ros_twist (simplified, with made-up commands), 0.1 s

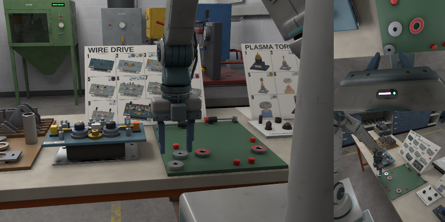R 424 173 64, 0 0 -100, -4 -100 0, 54. Base. Camera -304 320 358, 95 -17 -27, -17 -98 -1

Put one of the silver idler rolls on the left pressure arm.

twist: {linear: {x: 0.000, y: 0.002, z: -0.042}, angular: {x: 0.00, y: 0.00, z: 0.00}}
gripper: {position: 0.054}
cmd_vel: {linear: {x: 0.000, y: 0.000}, angular: {z: 0.00}}
